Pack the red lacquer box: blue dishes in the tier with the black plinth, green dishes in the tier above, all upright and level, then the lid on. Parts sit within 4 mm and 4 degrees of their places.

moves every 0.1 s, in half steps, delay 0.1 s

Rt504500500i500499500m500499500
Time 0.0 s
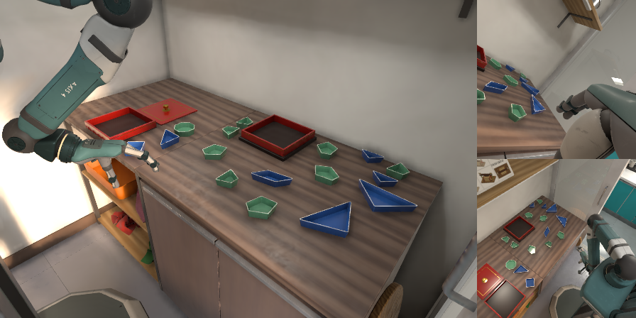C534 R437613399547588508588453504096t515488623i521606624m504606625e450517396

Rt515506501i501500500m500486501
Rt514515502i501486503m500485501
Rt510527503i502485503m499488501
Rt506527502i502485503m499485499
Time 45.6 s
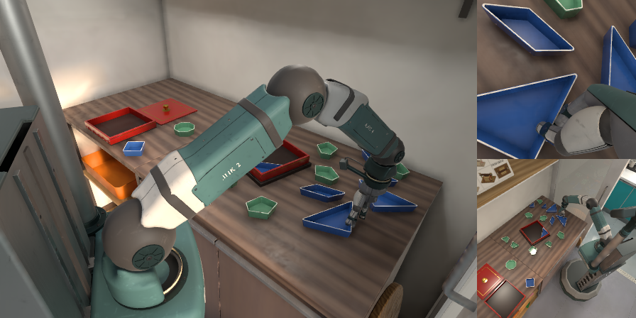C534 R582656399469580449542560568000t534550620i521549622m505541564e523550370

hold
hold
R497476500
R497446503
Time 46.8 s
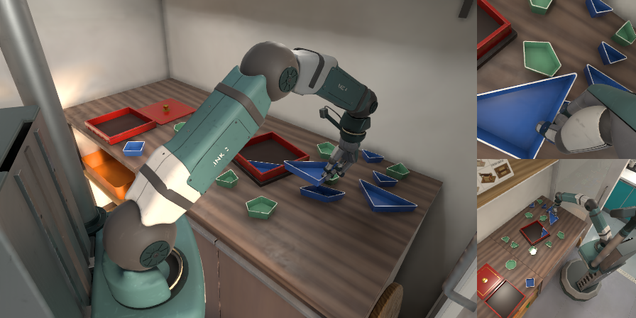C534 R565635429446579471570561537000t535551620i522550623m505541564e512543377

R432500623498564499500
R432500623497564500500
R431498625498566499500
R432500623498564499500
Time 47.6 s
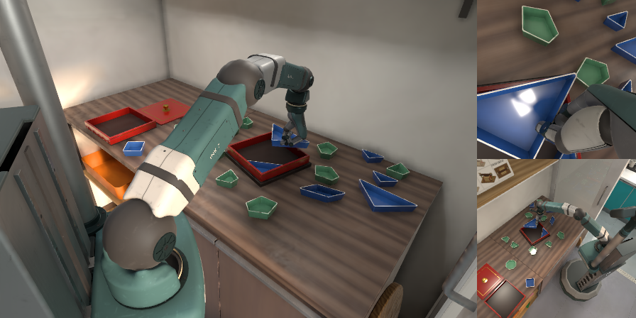C534 R538637480442579520573561469000t535551620i522550623m505541564e500557400

R502524501
hold
hold
hold
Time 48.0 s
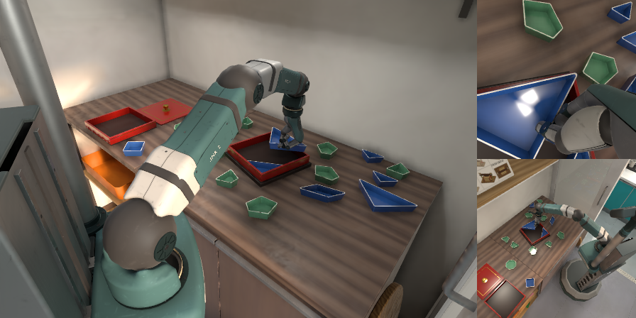C534 R537641481443580521573561467000t535551620i522550623m505541564e500560402

hold
hold
R497512500501504498500
R496526502504506498500
R496534502
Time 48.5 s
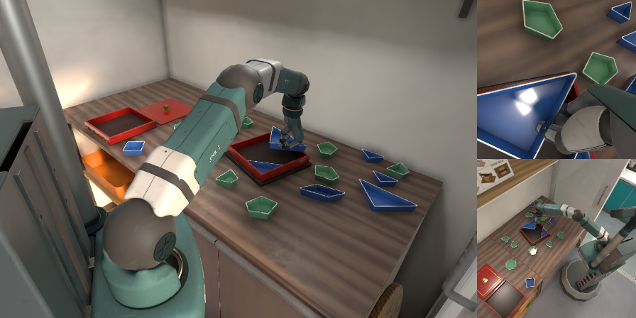C534 R537642481443580521573560467000t535551620i522550623m505541564e500560402

R498534499500502500500
R500530497500502500500
R501524498
R501512498
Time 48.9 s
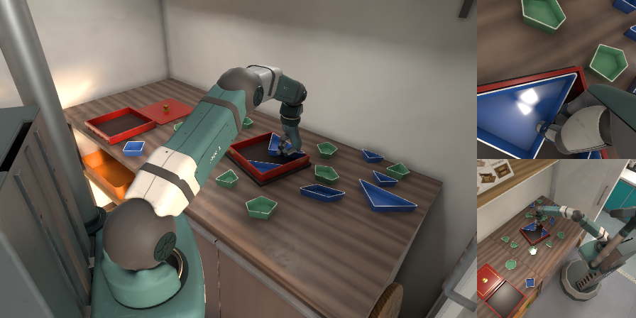C534 R537649481444580523572560466000t535551620i522550623m505541564e500562403

hold
hold
Rt494490503
Rt500485504
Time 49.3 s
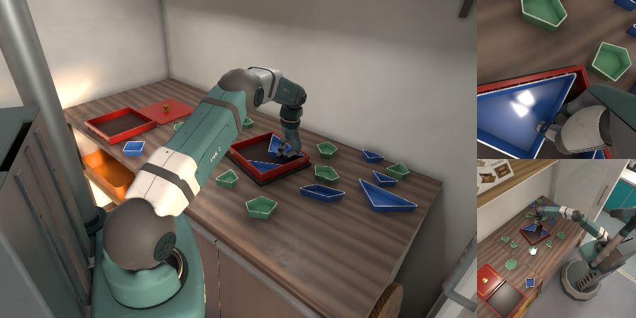C534 R537651481445580524572560466000t535551620i522550623m505541564e500562403

Rt500484504
Rt500482504
Rt501487502
Rt501498500i500498499
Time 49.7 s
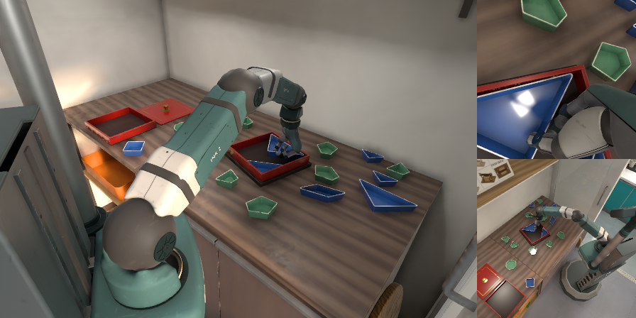C534 R537651481445580524572560466000t536531625i522546621m505541564e500562403

Rt501509498
Rt502512498
Rt503509498i500499500
hold
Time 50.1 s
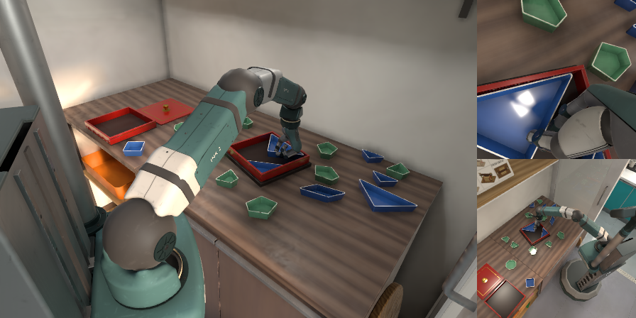C534 R537651481445580524572560466000t538538623i522544620m505541564e500562403

Rt502502499
hold
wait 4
Rt487512496i500506501
hold
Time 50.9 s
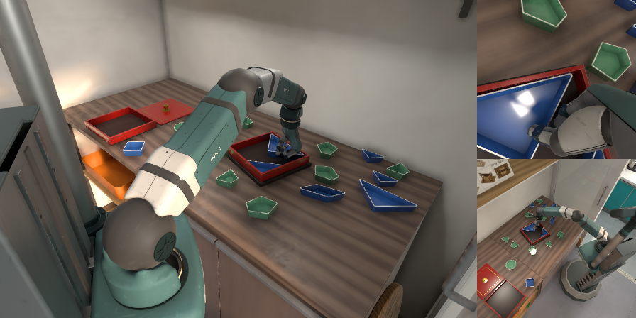C534 R537651481445580524572560466000t540541622i522544621m505541564e500562403

Rt488513496i500506501
Rt487516493i499506501
Rt487516493i499505502
Rt487515494i499501502
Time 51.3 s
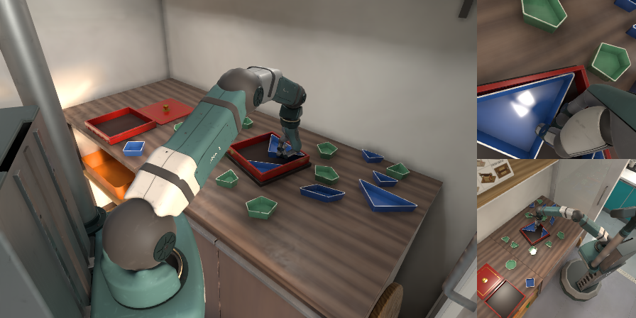C534 R537651481445580524572560466000t533549620i520550621m505541564e500562403

Rt487514494i500495499
Ri501494499
hold
hold
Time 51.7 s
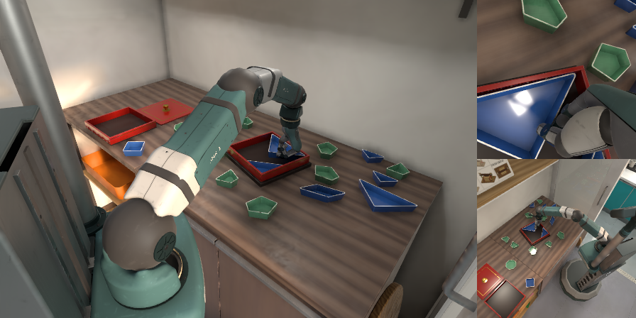C534 R537651481445580524572560466000t533549620i520550622m505541564e500562403

hold
R500502500499502502500
R502500501496504502500
R502500501
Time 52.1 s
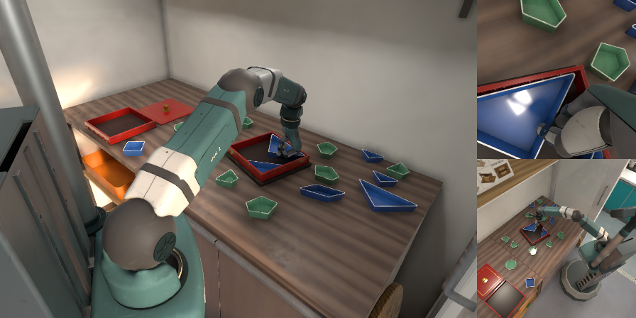C534 R537650481445580524572560465000t533549620i521549622m505541564e500562403

R500500500500502500500
R500500500
hold
Rt501496502i500499500
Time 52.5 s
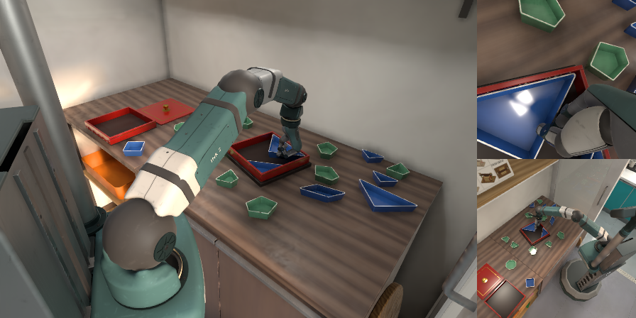C534 R537650481445580524571560464000t533549620i521550623m505541564e500563403

Rt508487503i500499500
Rt508483504i500501500
Rt508484502i500501500
Rt508499498
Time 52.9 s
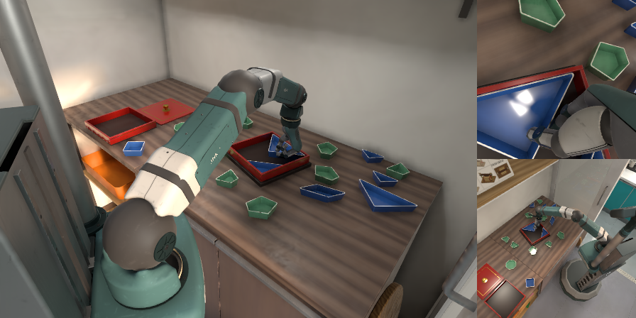C534 R537650481445580524571560464000t541536624i521549622m505541564e500563403

Rt507508496
Rt503510497
hold
Rt499504499
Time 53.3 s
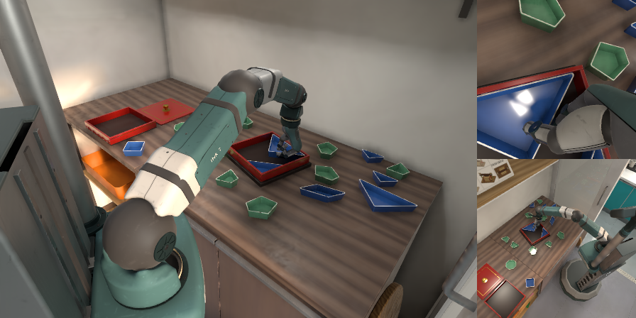C534 R537650481445580524571560464000t548541620i521549622m505541564e500563403

hold
hold
R498500496
R498496493
R499478494t499500500
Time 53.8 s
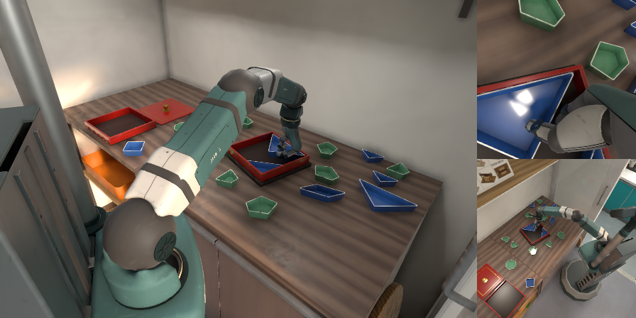C534 R537650481445580524571560464000t547543620i521549622m505541564e500562403

R504456493500504500500t497501501
R523444478500516500500t495501501
R546446457500530500500
R569464438500544500500t497501500
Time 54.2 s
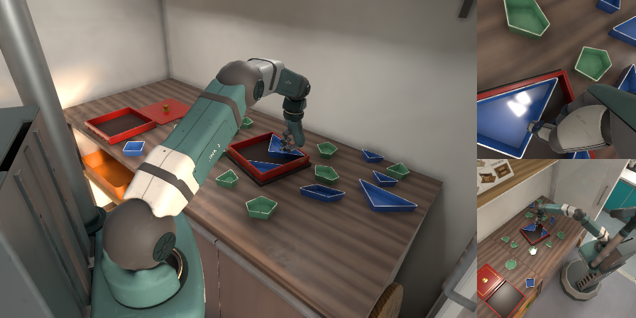C534 R540642477447580529568560458000t543544620i521549622m505541564e500557401

R582486425500552500500
R590498419501558498500
R590500419501560498500
R590500419500558500500
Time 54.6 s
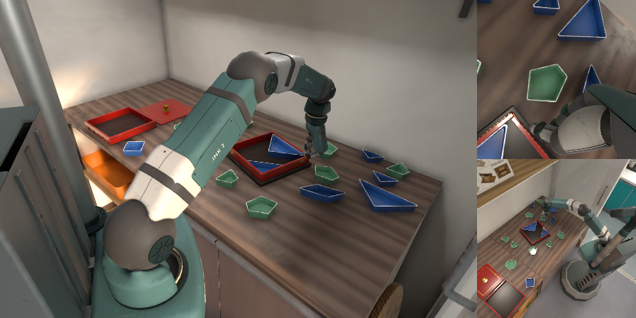C534 R558638463463580547548560436000t541545620i521549622m505541564e505550392

R592500420500558500500
R593502421501558498500
R592500423501558498500
R592500423500558500500
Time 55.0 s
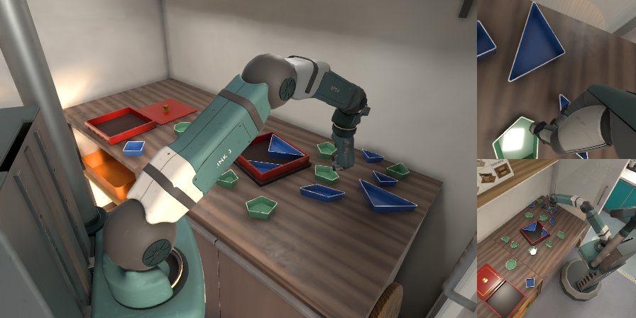C534 R576639448483580557522560423000t541545620i521549622m505541564e512549384

R591504424500556500500
R572524440501544498500
R549542460501530498500
R524548481500516500500
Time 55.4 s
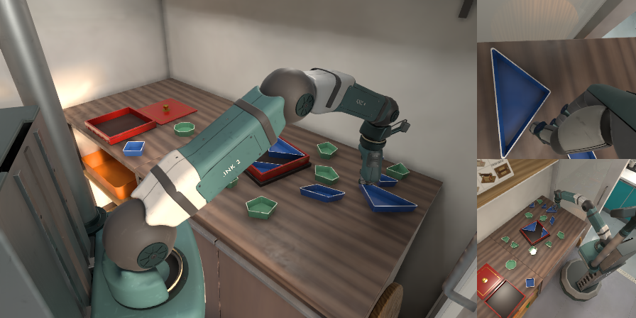C534 R596642432507580560490560421000t541545620i521549622m505541564e520554378

R508540494
R501522498
hold
R500500500
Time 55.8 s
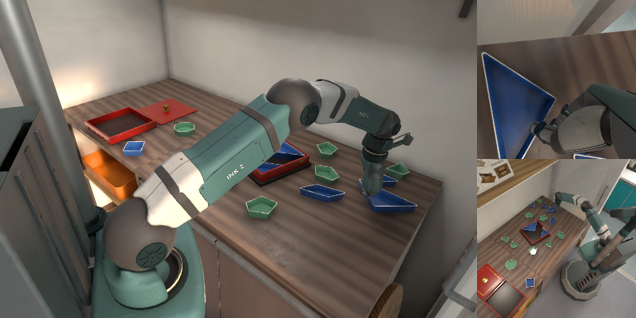C534 R598648431510580559486560421000t541545620i521549622m505541564e523558378

hold
R500502500
R500516500
R498532499
R498538499
R500534500501500498500
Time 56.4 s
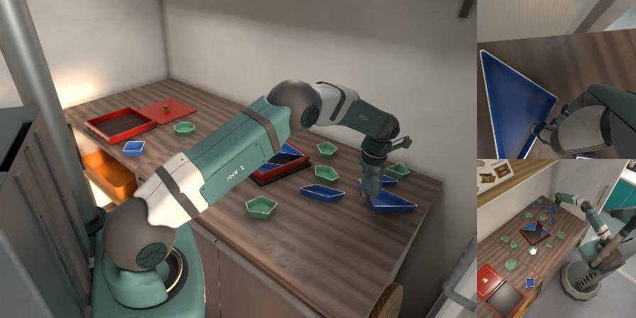C534 R598652431510580559486560421000t541545620i521549622m505541564e524559378

R500520500
hold
hold
Rt488506499i500498499
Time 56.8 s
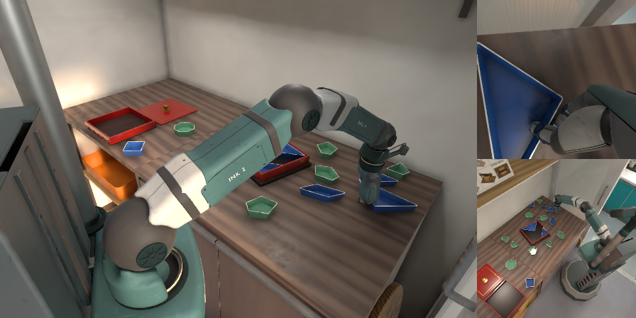C534 R598656431510580559487560421000t542545620i521549622m505541564e525561379

Rt486513495
Rt488517492
Rt492518491i500497498
Rt494517492i500495497
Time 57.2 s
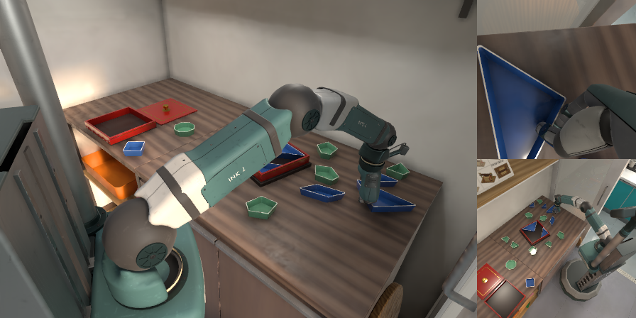C534 R598656431510580559487560421000t534550619i520550622m505541564e525561379

Rt494514494i500492496
R500502497t494513495i500491496
Rt494510497i500492497
Rt493509498
hold
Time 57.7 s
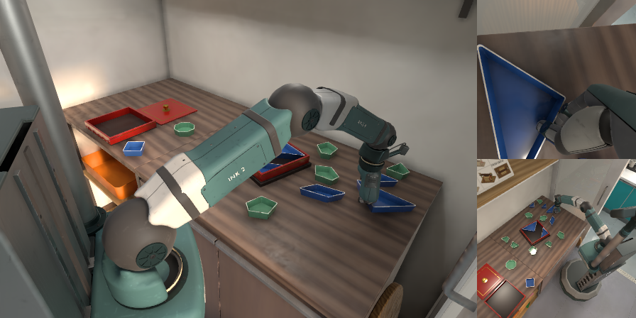C534 R598656431510580559487560421000t535552619i521550622m505541564e524561379

hold
hold
R502476501
R499446502500498500500
R490410510500494500500
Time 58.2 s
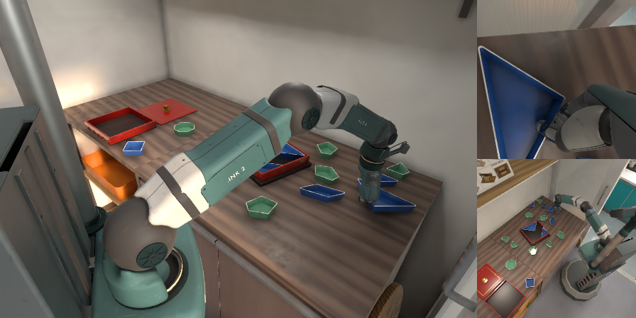C534 R598653431510580559486560421000t536552620i521550622m505541564e524560379

R472396518500488500500
R440422541500472500500
R407462563500458500500
R389488575499450502500
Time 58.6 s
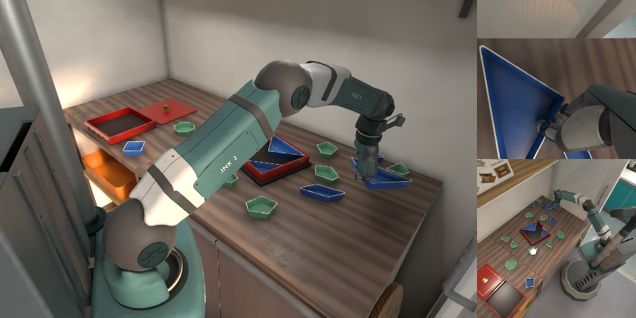C534 R589636437502580560498560420000t536552620i521550622m505541564e518550378

R388496576499448502500
R388498576499446502500
R390498577500446500500
R390498577500446500500
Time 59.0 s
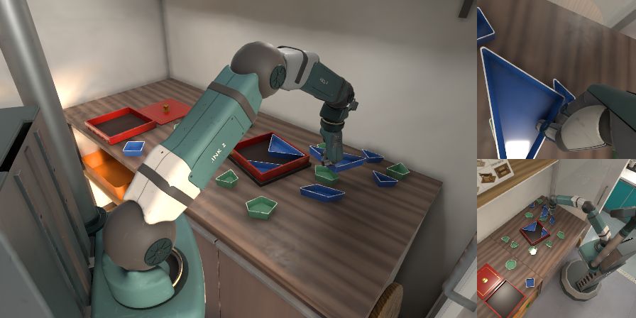C534 R564636453479580556527560424000t536552620i521550622m505541564e508544384

R391500576499446502500
R392498577499446502500
R392498577500448500500
R391498579500448500500
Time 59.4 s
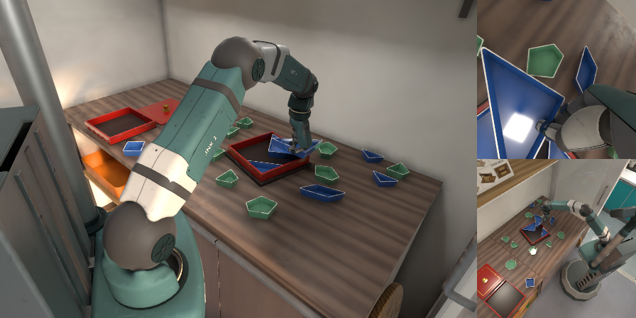C534 R543636466460580545550560437000t536552620i521550622m505541564e498544391

R392500577500448500500
R403506570500452500500
R419512560500460500500
R452524536500476500500
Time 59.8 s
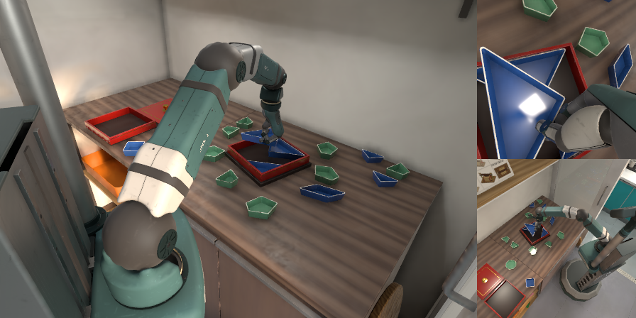C534 R518636483445580525570560462000t536552620i521550622m505541564e490548400

R483532514
R500524500501498498500
hold
hold
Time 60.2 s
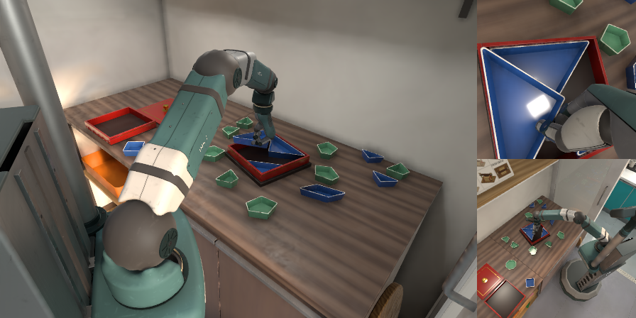C534 R514642486443580521573560467000t536553619i521550622m505541564e488553404

hold
R498504499508502496500
R496510499515502494500
R495518496512502495500
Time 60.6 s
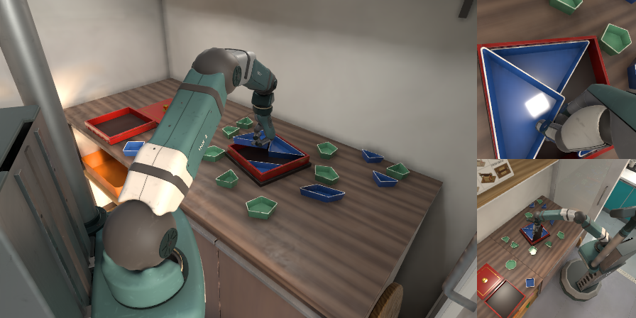C534 R514643486445580524574560469000t536553619i521550622m505541564e488552403

R497526497508502496500
R500530500
R500528500
R504524498
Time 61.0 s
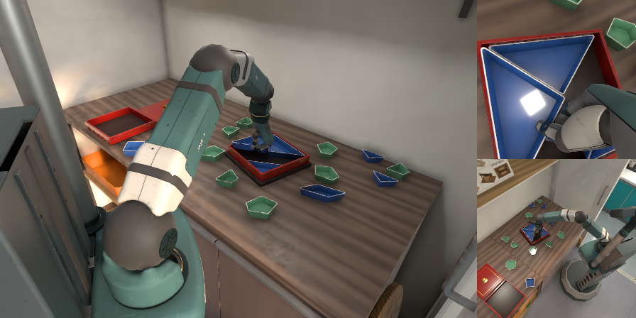C534 R513648486447580528575560471000t536553619i521550622m505541564e487550402

R503520497
R503510497
hold
hold
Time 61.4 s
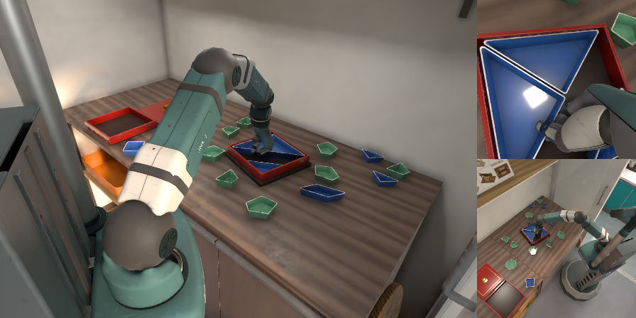C534 R513651486447580528575560471000t536552620i521550622m505541564e488552403

Rt500488503i499495498
Rt500489503i498493497
Rt500489503i499492496
Rt500488502
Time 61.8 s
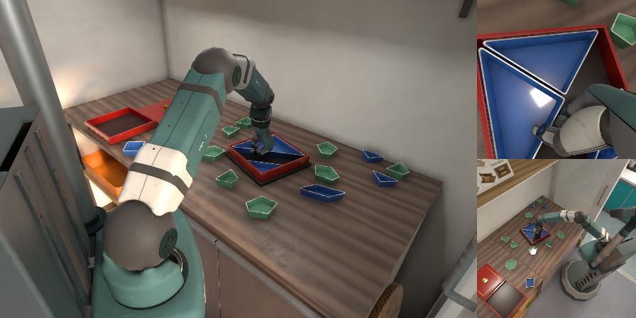C534 R514651486447580528575560471000t537544622i520545620m505541564e488552403

Rt501488501i500499498
Rt501494500i500505501
Rt501503500i500509504
Rt502507499i501511505
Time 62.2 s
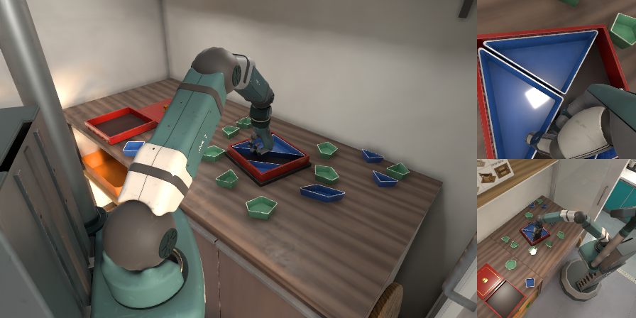C534 R514651486447580528575560471000t538533623i520545619m505541564e488552403

Rt502507499i502508504
Rt502504499i501500501
Ri500495499
Ri499491496
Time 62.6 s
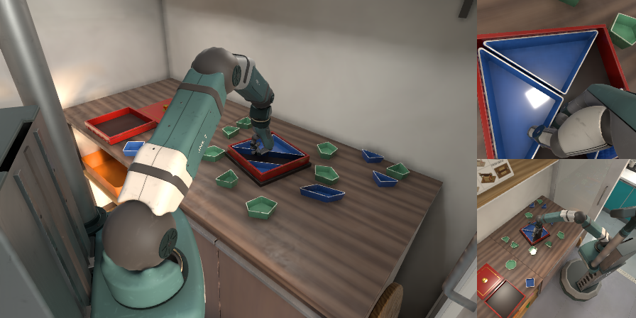C534 R514651486447580528575560471000t540540622i521552623m505541564e488552403

Ri498488494
R498500499i499488493
R498496496i500493496
R500474497i500503502
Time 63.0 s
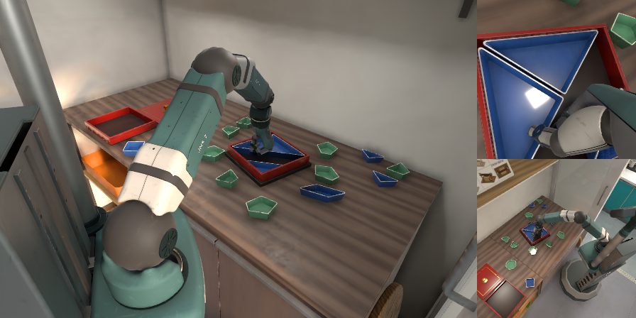C534 R513651486447580528575560471000t541541622i520539616m505541564e488552403

R505452497500502500500i500508505
R534440487503514500500i501508504
R571446473503528500500
R601466462506540499500i501502501
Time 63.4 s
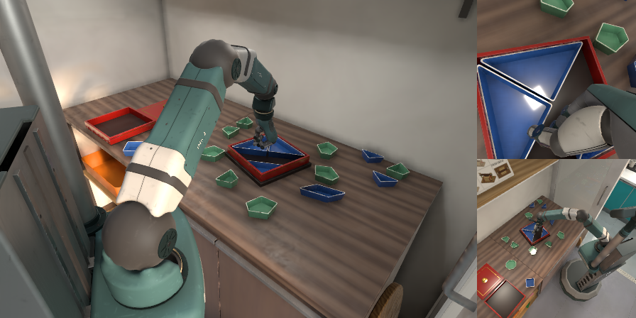C534 R518642484449579533573560467000t541541622i520546621m505541564e488547400

R618488457508548499500
R625500455510550498500
R626502456508550499500
R629502456508550499500
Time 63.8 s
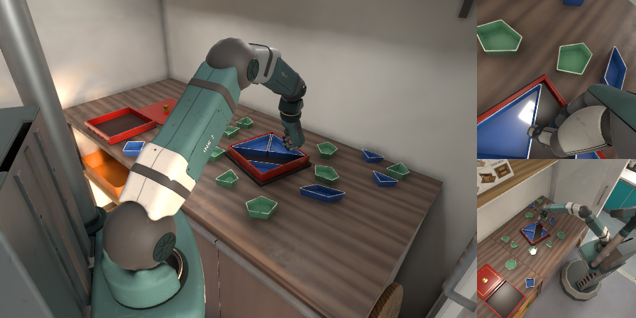C534 R540639477462578550561562450000t541541622i521547621m505541564e496545394

R629500456510550498500
R628500455510548498500
R628502455510548498500
R629504456510548498500
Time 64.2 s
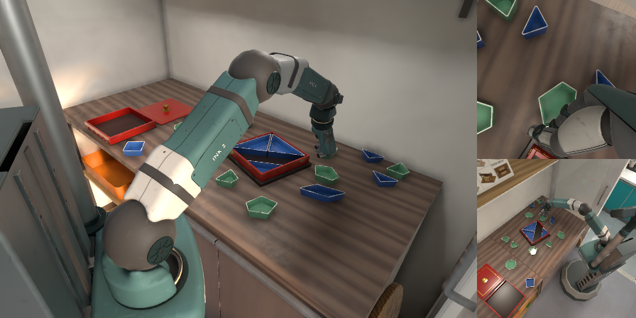C534 R571639468486574566538565435000t541541622i521547621m505541564e506549390

R631502457511546496500
R632500456511544496500
R626504456511544496500
R609518462510538498500
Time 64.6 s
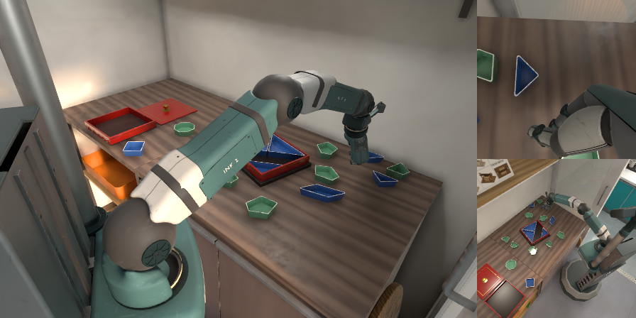C534 R595639460507570571520569431000t541541622i521547621m505541564e518559387

R585534472507528498500
R548542485504516498500
R518540494
R503524500
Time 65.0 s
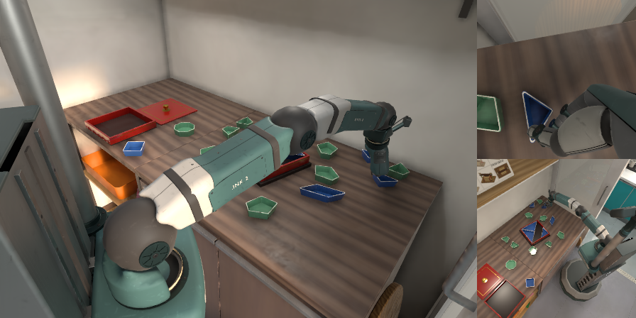C534 R614646455523566572505573431000t541541622i521547621m505541564e526575385

R500510500501500498500
hold
hold
R498512499
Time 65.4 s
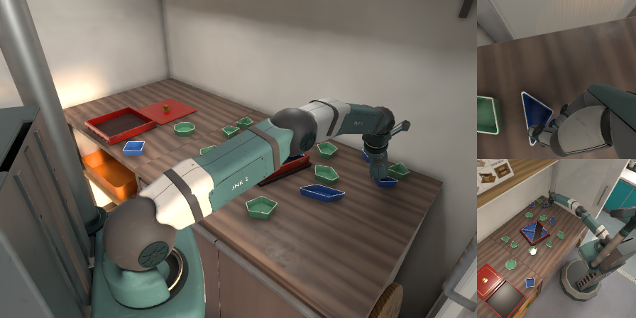C534 R614648455524565572506573432000t541541622i521547621m505541564e526576386

R501524498
R501530498
R500530500
R498530499
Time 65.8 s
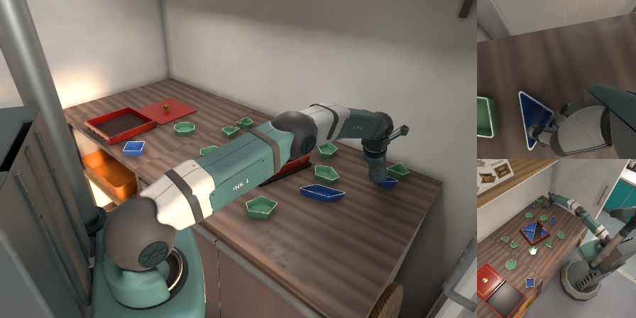C534 R614653454524565572506573432000t541541622i521547621m505541564e527578386

R498526499
R501514498
hold
R500500500t500501500
